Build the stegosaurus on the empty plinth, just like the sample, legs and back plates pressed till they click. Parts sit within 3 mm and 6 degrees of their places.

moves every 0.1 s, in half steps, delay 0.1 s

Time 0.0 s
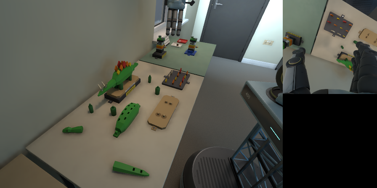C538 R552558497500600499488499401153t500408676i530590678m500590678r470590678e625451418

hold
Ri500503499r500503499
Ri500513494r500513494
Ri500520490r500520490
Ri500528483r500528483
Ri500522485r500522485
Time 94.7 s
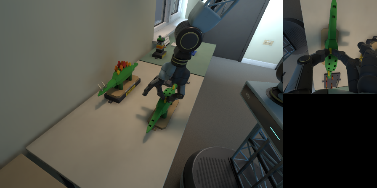C538 R534603383489599506413487547005t500486674i530594676m500515677r470599675e608442366

R511452529
R516458550t500498501i500514493m500501501r500511493
R521470566499500499500t500497501i500520489m500502501r500515491
R526482587t500496501i500520488r500516490
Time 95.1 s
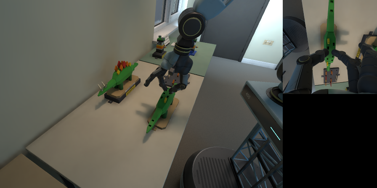C538 R536595390489599506413487547008t500485674i530601673m500515677r470604672e617440367

R533490606499500499500t500497501i500516489r500514490
R539498617i500512491r500509493
R539504620500500497500r500506495
R539508620500500497500i500504496r500505496
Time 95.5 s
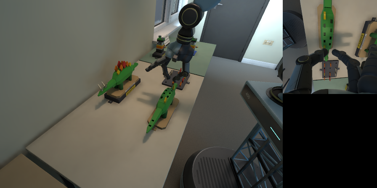C538 R543593412490599505412489547012t500482675i530622660m500516677r470620661e620439372

R537512622500500497500
R539520620t500499500
R537528616500500497500r500503497
R534538605
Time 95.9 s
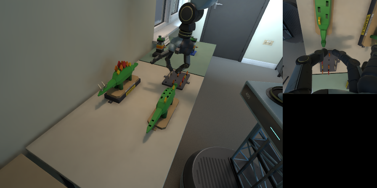C538 R551596437491600503412491547012t500481676i530624657m500516677r470622659e616441381

R529548592i500501500
R524560574
R521570560501500499500
R513578542
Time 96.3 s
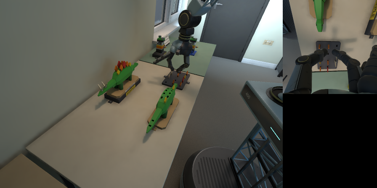C538 R557607455492600503412492547013t500481676i530625656m500516677r470622659e608447395

R508582527500500500500
R505576513
R502566504
R500546497
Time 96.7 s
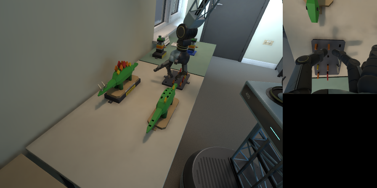C538 R558623460493600502412492547013t500481676i530625657m500516677r470622659e599455408

R501528499
hold
hold
R499500499
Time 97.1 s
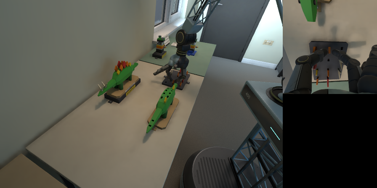C538 R559629460492600503412492547013t500481676i530625657m500516677r470622659e596458413

hold
hold
hold
hold
R501500499t500503500m500498500r500503497
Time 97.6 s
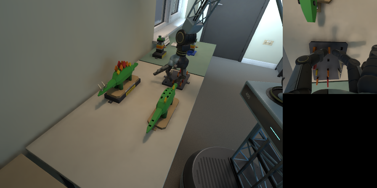C538 R558629460492600503412492547013t500481676i530625657m500516677r470622659e596458413

Rt500504500m500496500
Rt500504500
Rt500504500m500496500r500503497
Rt500504500m500496500
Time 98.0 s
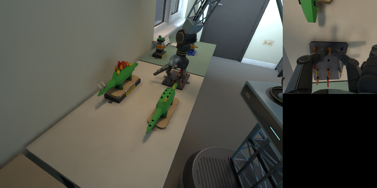C538 R559629460492600503412492547006t500484676i530625657m500513677r470622660e596458413

Rt500504500
Rt500506497i500499501m500490495r500503497
Rt500521489i500496503m500467481r500499500
R500490500t500534479i500493506m500451463r500496503
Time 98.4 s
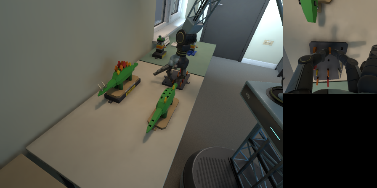C538 R559629460492600503412492547001t500487675i530624657m500511677r470621661e596458412

R501478499t500536476i500493506m500448458r500494505
R498464493t500536476i500492506m500448458r500495504
R492458485i500492506r500496503
R485456472i500492506
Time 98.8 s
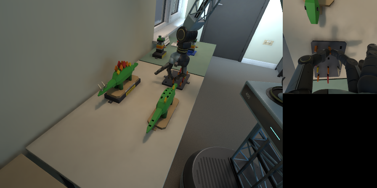C538 R558623459492600503412492547000t500489674i530615665m500510676r470612667e598456410

R479458458t500535477i500492505r500497502
R466458439i500492505
R453456424501500501500
R444456413i500494503r500499501
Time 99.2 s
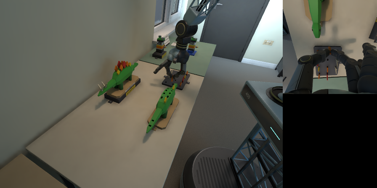C538 R553614449492600503412492547000t500489674i530606671m500510676r470609670e601451399

R437456409
R431458409i500495503
R431458409i500495502
R437456406500500503500
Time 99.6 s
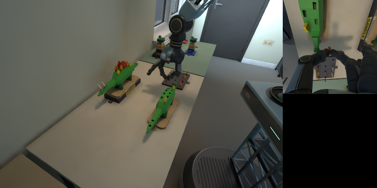C538 R540605430492600504412491547000t500489674i530600674m500510676r470607671e602447385

R445456400
R458456396i500497501
R473460394
R487468399500498503500
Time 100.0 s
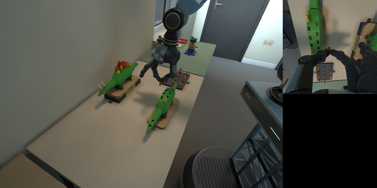C538 R529596409491599504412490547000t500489674i530596676m500510676r470606671e606443373

R501478408
R507498425
R506514446
R505522472
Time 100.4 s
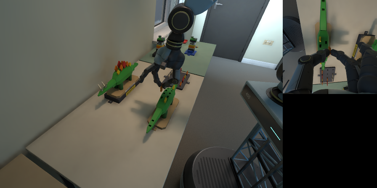C538 R529593391490599505412488546000t500489674i530594676m500510676r470606671e613441366

R501518490
R501510499
hold
hold
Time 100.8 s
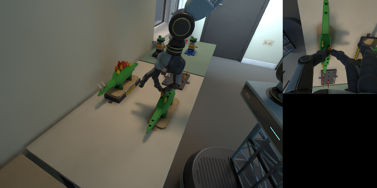C538 R530597389490599505412489546000t500489674i530594676m500510676r470606672e611441366

hold
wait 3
R500506500
R500512500
R500514500501502499500
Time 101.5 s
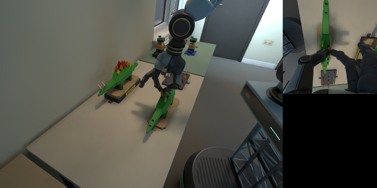C538 R530597389490599504412489546000t500489674i530594676m500510676r470606672e610441366

R501514499
R501520499500500500500
R500528500
R499526501
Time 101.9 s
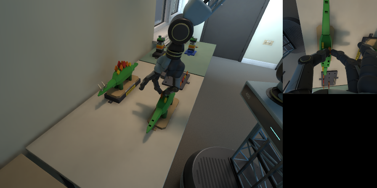C538 R530601389490599505412489546000t500489674i530594676m500510676r470606672e607442366

R500522500
R500522500
R500520500
R500514500
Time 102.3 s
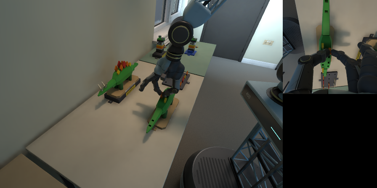C538 R530602389489599505412488546000t500489673i530594676m500511676r470606672e605443366

R500506500
hold
R500506500
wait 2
R500504500t500519491m500469484
Rt500501500m500499500r500501500
R500502500t500499500m500500501
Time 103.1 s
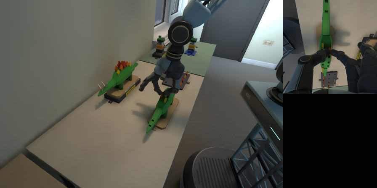C538 R530602389490599505412489546000t500489674i530594676m500511676r470606672e606443366

R499502501m500500499
Rt500500499m500499499r500500501
R496498502t500500499m500500499r500498502
R499488501t500499499r500499501
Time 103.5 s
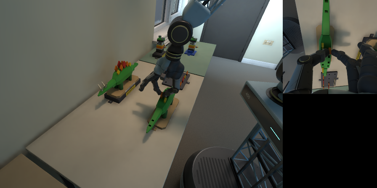C538 R530602389490599505412489546003t500487674i530594676m500513677r470607671e606443366

R502476504
R512466519
R523464540503500497500
R539474566504500496500t500499501i500510495m500502501r500507495
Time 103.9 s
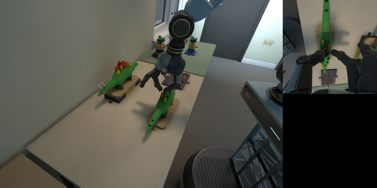C538 R531597392490599505412489546004t500486673i530594676m500513676r470605672e610442366

R553486584505500494500t500497502i500517491m500503501r500512492
R562498598507500495500t500496502i500517491m500503501r500509494
R565502606507500495500i500516489r500514489
R568506609508500494500t500497501i500514489m500502501r500509493
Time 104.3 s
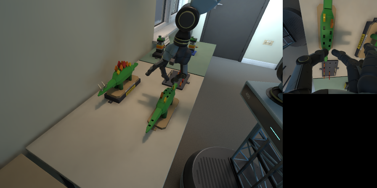C538 R542594410493599509412490546009t500483675i530611668m500515677r470613667e616440369

R568508609508502494500i500511491r500510492
R567514608508502494500
R565522606507500493500i500504497
R559534598507500493500r500503497
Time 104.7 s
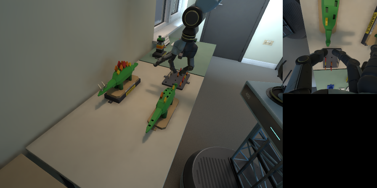C538 R556596432497599513412491546012t500481675i530623658m500517678r470622659e617440375

R553546587507500495500
R544560570507500495500
R535570557506500497500
R523580540
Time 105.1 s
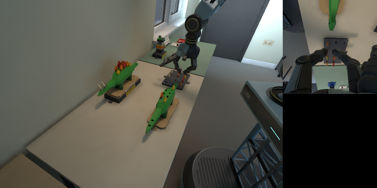C538 R567607449500599516411493546012t500481675i530625657m500517678r470622659e609444383

R517584526504500498500
R508580512
R501568501
R501546499
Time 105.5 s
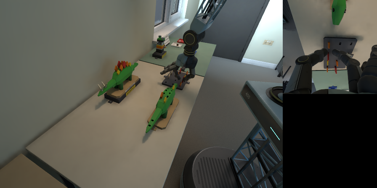C538 R569623454501598518411493546013t500481675i530625657m500517678r470622659e596452394

R500528500
R499512499
hold
hold
